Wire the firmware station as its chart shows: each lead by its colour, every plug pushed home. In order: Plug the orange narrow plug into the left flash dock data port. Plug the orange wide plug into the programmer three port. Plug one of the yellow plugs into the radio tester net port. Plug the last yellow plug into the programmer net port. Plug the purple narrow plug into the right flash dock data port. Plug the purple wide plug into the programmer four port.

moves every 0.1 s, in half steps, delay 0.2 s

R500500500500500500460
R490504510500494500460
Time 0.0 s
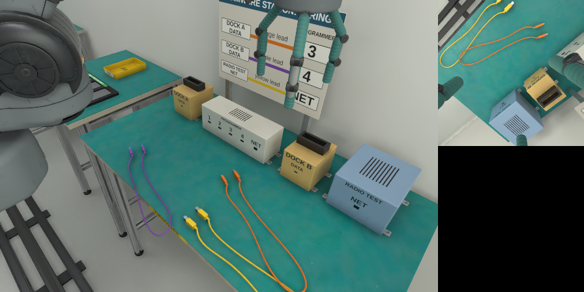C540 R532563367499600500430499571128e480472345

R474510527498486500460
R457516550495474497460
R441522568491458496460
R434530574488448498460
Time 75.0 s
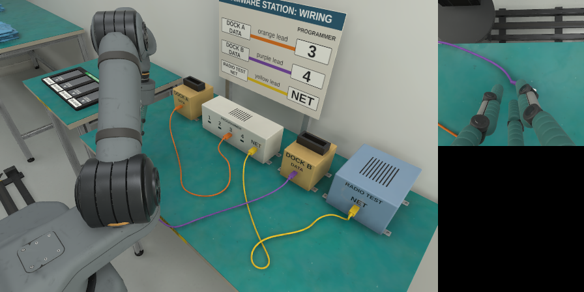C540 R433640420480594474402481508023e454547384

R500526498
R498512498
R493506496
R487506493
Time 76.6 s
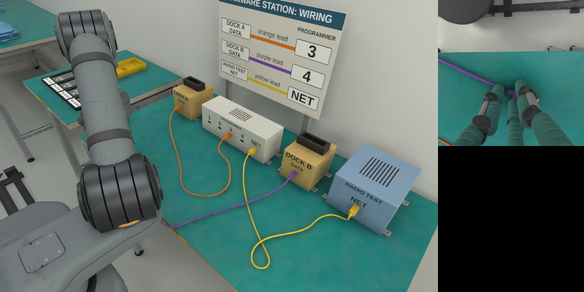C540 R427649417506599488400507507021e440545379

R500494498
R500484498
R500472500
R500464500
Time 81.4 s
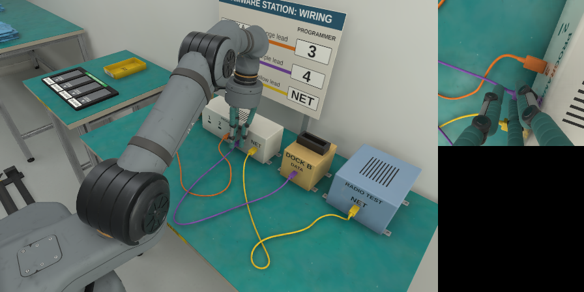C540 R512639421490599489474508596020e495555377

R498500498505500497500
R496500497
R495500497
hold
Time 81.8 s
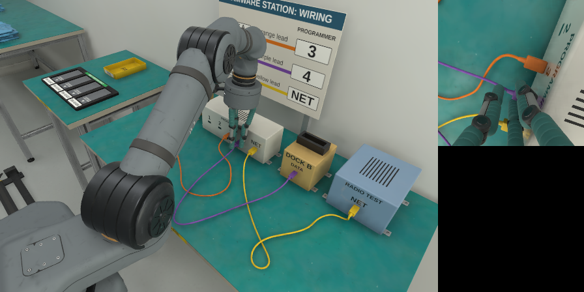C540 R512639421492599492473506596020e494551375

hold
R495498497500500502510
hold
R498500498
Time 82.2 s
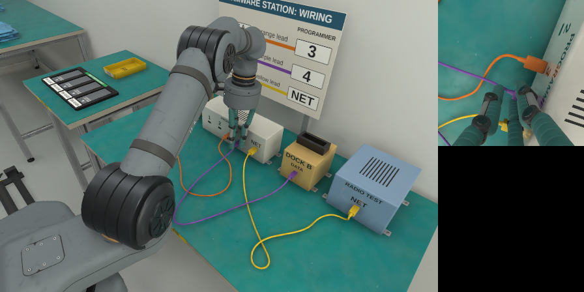C540 R512640421492599492473505596021e494551374

hold
R500500498
R496490497
R495478495
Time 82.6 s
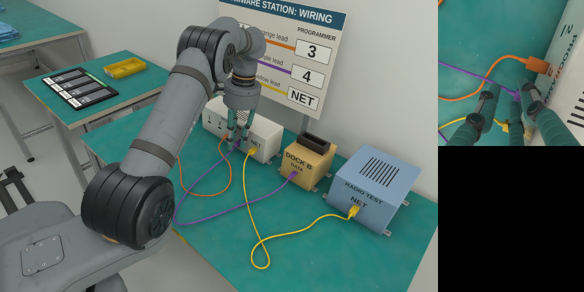C540 R511639420492599492473505596031e494551374

R493466493
R490458490500500500530
R481444484
R473434474500500498500
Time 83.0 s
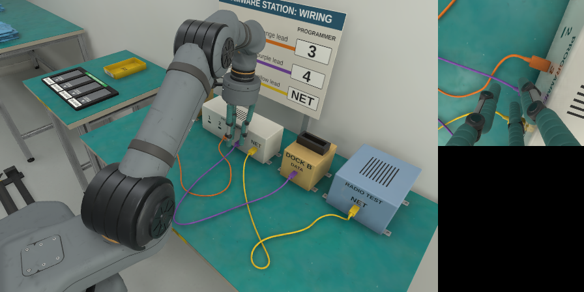C540 R510634419492599492473505596031e493548372

R461426461503500495500
R449424449506500493500
R442430443506500493500
R441440441505500495500
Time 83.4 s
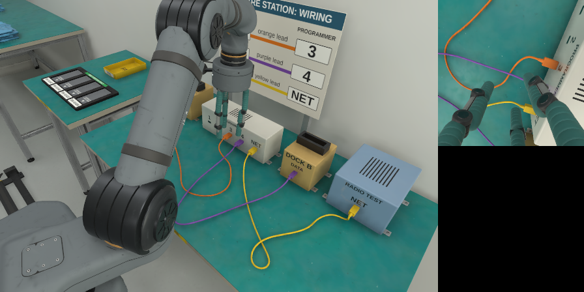C540 R502618411496600496474503596059e486532359

R446452446503500496500e468458426
R452464454502500498500
R462474464500500500500
R473482474
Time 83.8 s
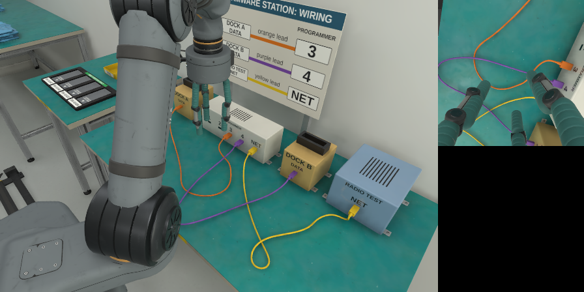C540 R492608400500600500473500596061e480522346

R484492487
hold
hold
R500500502500500500500
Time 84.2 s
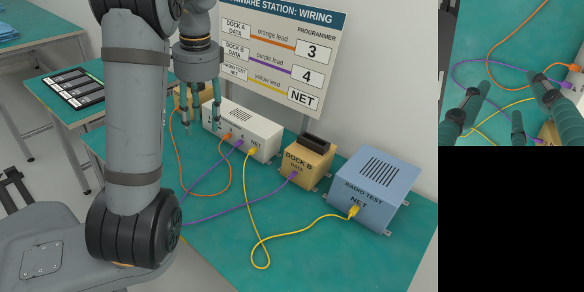C540 R487604395500600500474500596061e477519339

R500500500
hold
hold
hold
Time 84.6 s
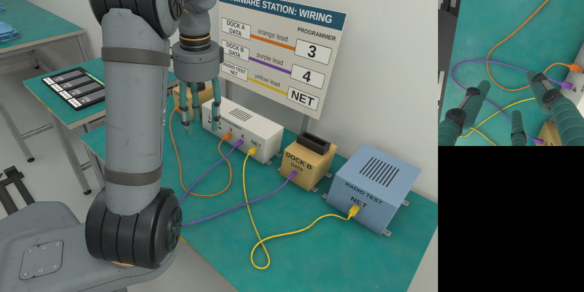C540 R487604395500600500474500596061e477519339

hold
hold
hold
hold
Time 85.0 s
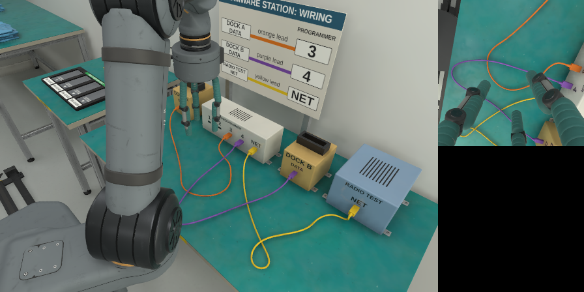C540 R487604395500600500474500596061e477519339

hold
hold
hold
hold
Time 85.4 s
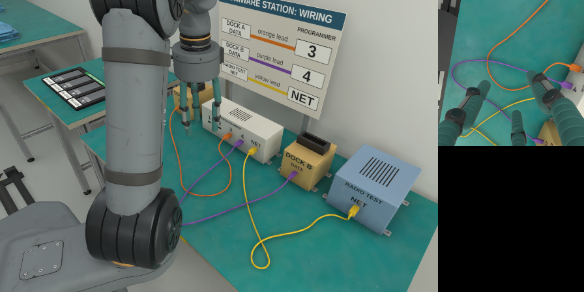C540 R487604395500600500474500596061e477519339

done
